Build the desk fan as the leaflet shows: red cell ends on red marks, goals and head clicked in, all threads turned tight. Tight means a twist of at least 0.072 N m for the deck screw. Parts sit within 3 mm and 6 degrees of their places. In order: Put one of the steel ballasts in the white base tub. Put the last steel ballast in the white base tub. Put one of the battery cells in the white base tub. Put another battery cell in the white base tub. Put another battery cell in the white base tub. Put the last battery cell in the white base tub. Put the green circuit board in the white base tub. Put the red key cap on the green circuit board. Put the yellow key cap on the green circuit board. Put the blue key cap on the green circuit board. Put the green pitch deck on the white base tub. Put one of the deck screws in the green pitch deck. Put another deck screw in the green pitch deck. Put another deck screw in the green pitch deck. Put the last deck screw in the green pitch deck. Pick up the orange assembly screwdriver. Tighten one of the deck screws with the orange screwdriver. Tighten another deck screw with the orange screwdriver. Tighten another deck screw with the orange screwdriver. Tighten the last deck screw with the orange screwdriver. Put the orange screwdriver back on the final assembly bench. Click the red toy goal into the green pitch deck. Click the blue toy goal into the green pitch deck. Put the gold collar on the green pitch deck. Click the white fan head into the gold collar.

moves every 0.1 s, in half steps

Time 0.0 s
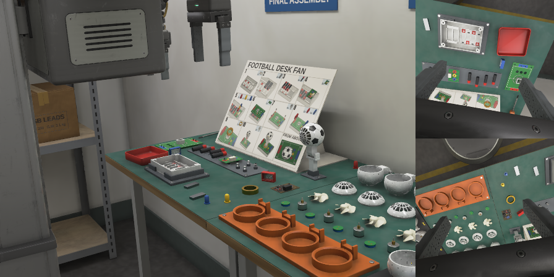C515 R501529522500600500456500590110e545440485 L462548624500600500456500590110e412444634

hold
R500504500 L500504500
R500514500e500514500 L500514500e500514500
R500528500e500530500 L500528500e498530500
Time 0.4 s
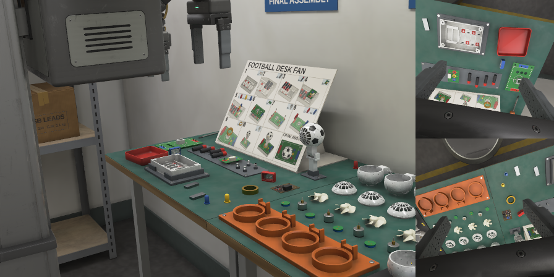C515 R500531522500600500456500590110e545441485 L462550624500600500456500590110e412445634

R500542500e500542500 L500542500e500544500
R500552500e502550502 L500552500e504548502
R500554500e502550502 L500554500e504548502
R500548498e500548500 L500548498e502546500
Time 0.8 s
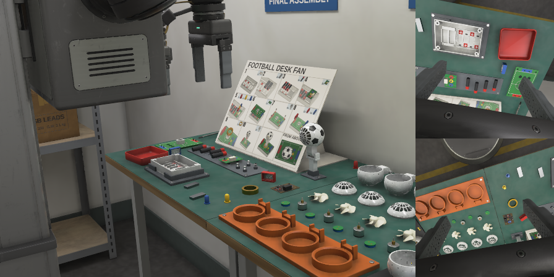C515 R501542522500600500456500590110e545450485 L462561624500600500456500590110e412455634

R500546498e500546500 L500546498e500546500
R500544498e500546500 L500544498e500546500
R500544500e500544500 L500544500e500546500
R500544500e500544500 L500542500e498544500
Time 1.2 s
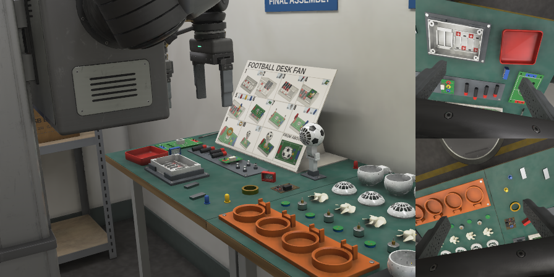C515 R501550522500600500456500590110e545459485 L462569624500600500456500590110e413464634

R500544500e500544500 L500542500e500544500
R500544500e500544500 L500544498e500544500
R500544500e500544500 L500544498e500544500
R500542498e500542498 L500542500e498542500
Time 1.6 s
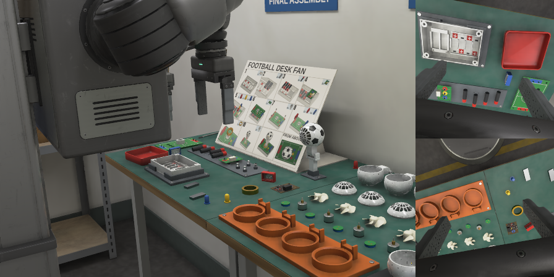C515 R501560522500600500456500590110e545468485 L462579624500600500456500590110e413473634

R500534498e499536496 L500534500e496538498
R500520500e499524494 L500520500e494528497
hold
hold
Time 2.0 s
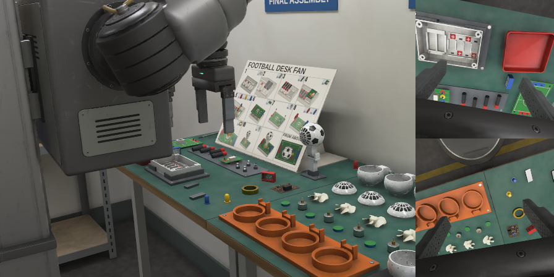C515 R501563522500600500456500590110e545474485 L462582624500600500456500590110e412479634

hold
hold
L500502500
hold
hold
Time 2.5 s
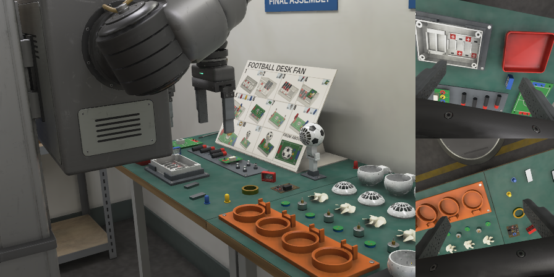C515 R501563522500600500456500590110e545473485 L462582624500600500456500590110e412478634

L498498500
L496498501
L494498503500498498500
L489496505
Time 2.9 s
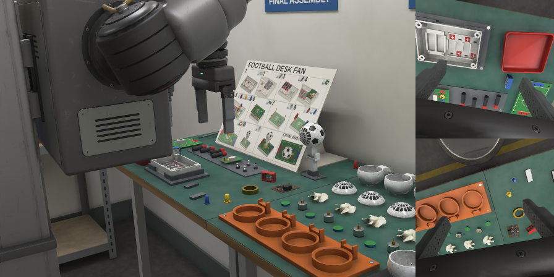C515 R501563522500600500456500590110e545474485 L461582624500600500456500590110e410479634

L487496504498498498500e478500497
L485494504498496498500e476498495
L485496504498496498500e472502496
L484496502497496496500e464510495
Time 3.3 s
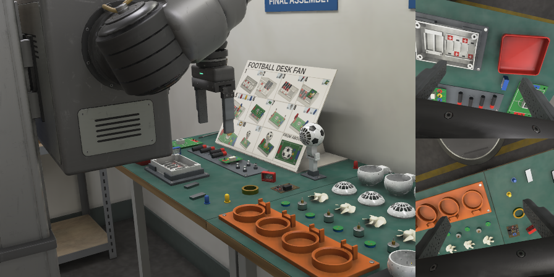C515 R501563522500600500456500590110e545474485 L458581625502600499454502589110e405479633

L484496502e462510497
L482498500497498496500e462512495
L482498498495498495500e462516495
L485500494493498493500e458522495
